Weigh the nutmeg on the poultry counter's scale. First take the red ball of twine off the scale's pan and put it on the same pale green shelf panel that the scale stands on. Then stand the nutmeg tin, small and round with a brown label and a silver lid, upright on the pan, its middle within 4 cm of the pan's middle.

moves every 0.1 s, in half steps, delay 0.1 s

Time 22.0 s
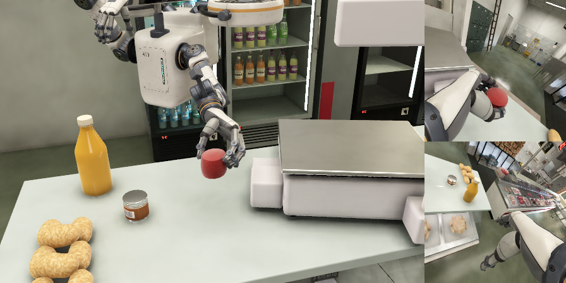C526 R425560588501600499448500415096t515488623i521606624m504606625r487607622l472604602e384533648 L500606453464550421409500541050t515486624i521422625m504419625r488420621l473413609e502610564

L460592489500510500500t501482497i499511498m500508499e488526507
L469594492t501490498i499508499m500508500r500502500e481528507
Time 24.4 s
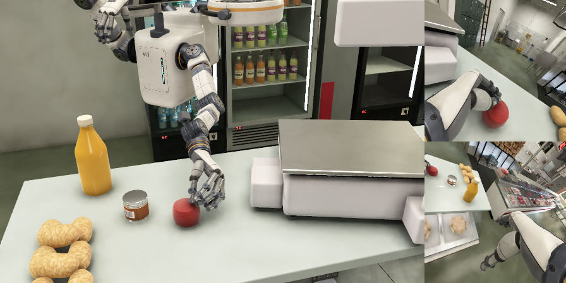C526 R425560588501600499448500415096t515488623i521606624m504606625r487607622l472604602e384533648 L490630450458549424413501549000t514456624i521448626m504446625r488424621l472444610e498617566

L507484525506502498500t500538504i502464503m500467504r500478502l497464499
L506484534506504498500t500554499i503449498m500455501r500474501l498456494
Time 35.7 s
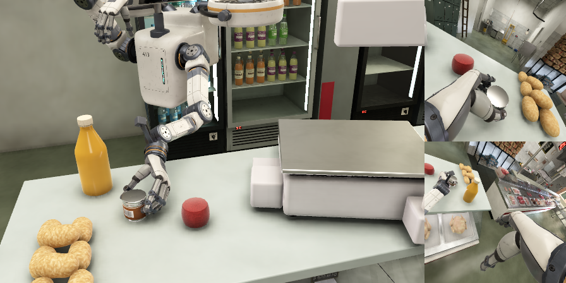C526 R425560588501600499448500415096t515488623i521606624m504606625r487607622l472604602e384533648 L451636458441546433425499566067t515491625i521398625m504420626r488421622l472422609e487626569

Lt500488499i500505501m500503499
Lt501480498i500509502m500505499
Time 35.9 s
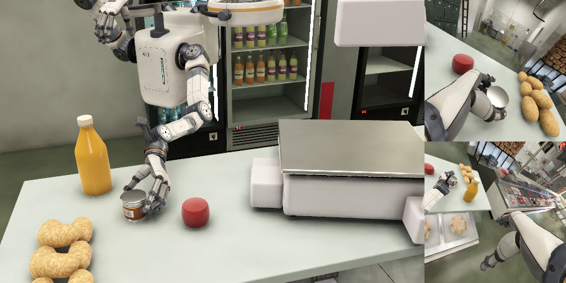C526 R425560588501600499448500415096t515488623i521606624m504606625r487607622l472604602e384533648 L451636458441546433425499566066t515490625i521399626m504420626r488418622l472417610e487626569

Li500508502m500507499
L502498499t500483498i500508501m500512498r500503500l500503500
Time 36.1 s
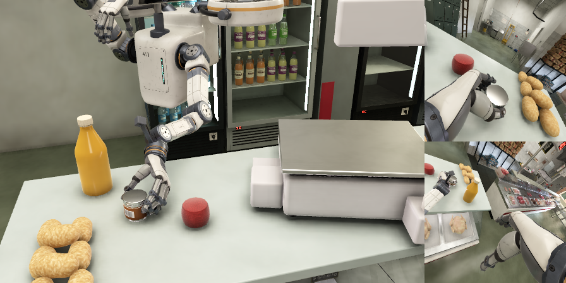C526 R425560588501600499448500415096t515488623i521606624m504606625r487607622l472604602e384533648 L451636458441546433425499566059t516485624i521404627m504418626r488414622l472412609e487626569

L502482499i500506500m501515497r500503500
L500464500m501516497
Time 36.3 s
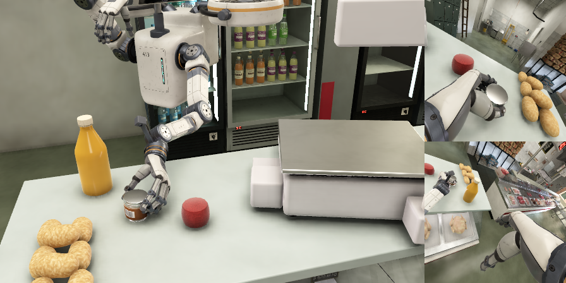C526 R425560588501600499448500415096t515488623i521606624m504606625r487607622l472604602e384533648 L451636458441546433425499566057t516484624i521408628m503417626r488414622l472413609e487625569

L500452500r500503500l500501500
L500454500i500501500m501516497e509482490
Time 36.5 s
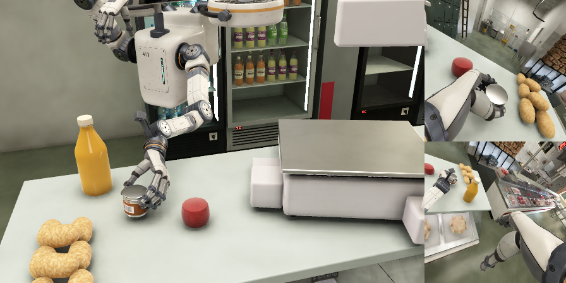C526 R425560588501600499448500415096t515488623i521606624m504606625r487607622l472604602e384533648 L451631458441546433425499566055t516484624i521412627m504417626r488416622l472415609e487625568

L500472500e508486493
Lt499484497m501517496r500503500l500501500
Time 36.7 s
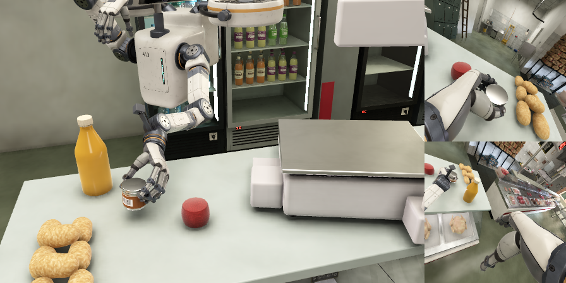C526 R425560588501600499448500415096t515488623i521606624m504606625r487607622l472604602e384533648 L451626458441546433425499566055t516484625i521412627m504417626r488418622l472415609e488623567

L500500500
hold
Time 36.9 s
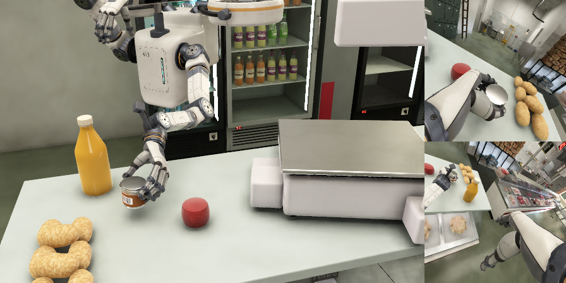C526 R425560588501600499448500415096t515488623i521606624m504606625r487607622l472604602e384533648 L452626458441546433425499566054t516485624i521412627m504418626r488418622l472416609e488622567

L503498501
L512490504
L524480508t498483497
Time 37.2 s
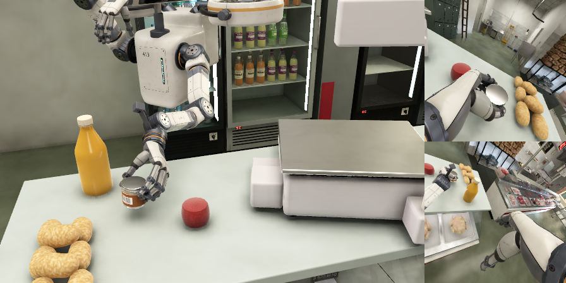C526 R425560588501600499448500415096t515488623i521606624m504606625r487607622l472604602e384533648 L452626458441546433425499566055t516485624i521412627m504418626r487418622l472416609e488622567

L545462513
L562446517
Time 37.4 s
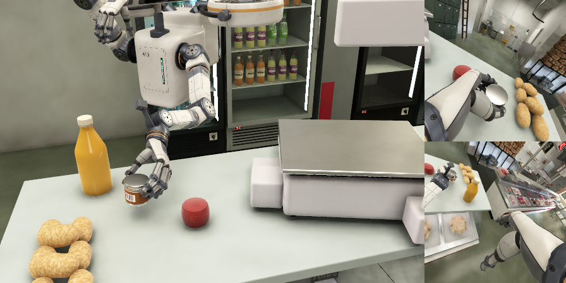C526 R425560588501600499448500415096t515488623i521606624m504606625r487607622l472604602e384533648 L454624459441546433425499566055t516485624i521412627m504418626r487418622l472416609e491622567

L574436521500492500500
L577434524500486500500
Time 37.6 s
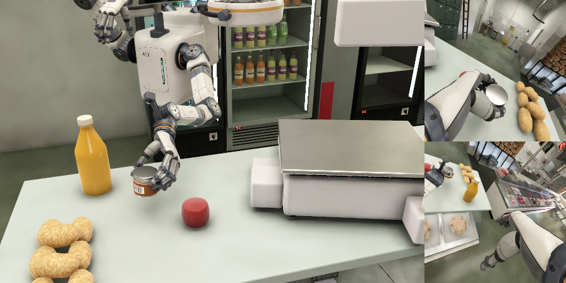C526 R425560588501600499448500415096t515488623i521606624m504606625r487607622l472604602e384533648 L459620460441546433424499566055t516485624i521412627m504418626r487418622l472416609e496622568

L578434526500482500500
L577436524500480500500
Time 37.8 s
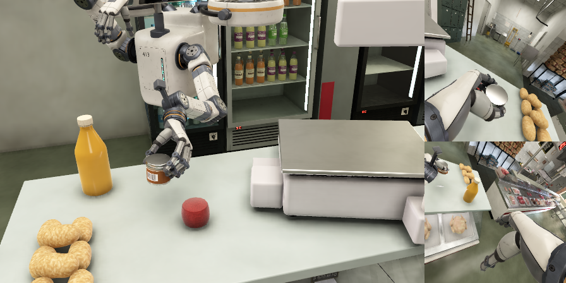C526 R425560588501600499448500415096t515488623i521606624m504606625r487607622l472604602e384533648 L469611464445546430421499561055t516485624i521412627m504418626r487418622l472416609e501621568

L583438522500480500500
L586442523500480500500t497483497e540476504
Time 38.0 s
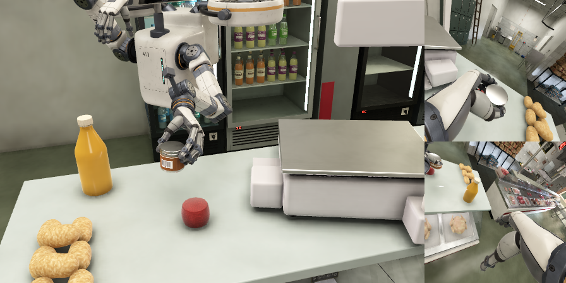C526 R425560588501600499448500415096t515488623i521606624m504606625r487607622l472604602e384533648 L478604466450546426417499556055t516485624i521412627m504418626r487418622l472416609e505619568

L588448525500480500500e541476506
L589456522500480500500e538480509
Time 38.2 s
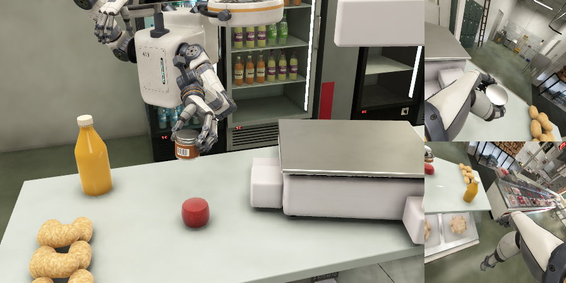C526 R425560588501600499448500415096t515488623i521606624m504606625r487607622l472604602e384533648 L488598469456546423413499549055t516485624i521412627m504418626r487418622l472416609e509617569

L595462520499480498500e538482511
L597470519499480498500e537484514
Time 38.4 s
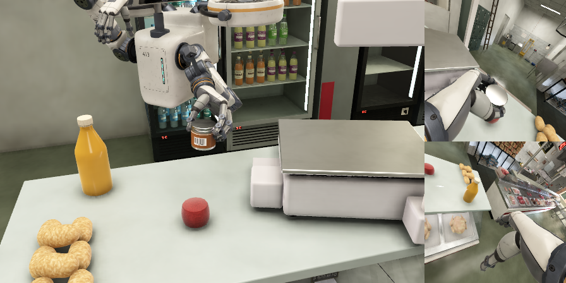C526 R425560588501600499448500415096t515488623i521606624m504606625r487607622l472604602e384533648 L498593471462546420409499542055t515485624i521412627m504418626r487418622l472416609e514614570

L599478520500480500500e539486518
L601486520500480500500e537486518
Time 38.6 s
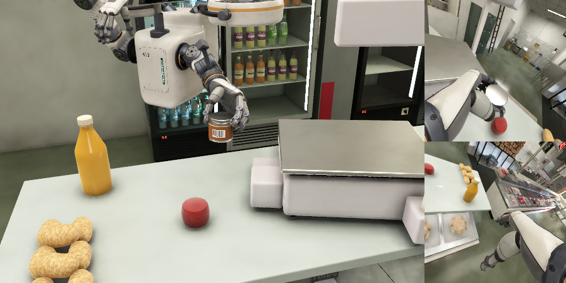C526 R425560588501600499448500415096t515488623i521606624m504606625r487607622l472604602e384533648 L509589473468546417407500535055t515485624i521412627m504418626r487418622l472416609e518613571

L600494516500480500500e535488519
L601498513500480500500
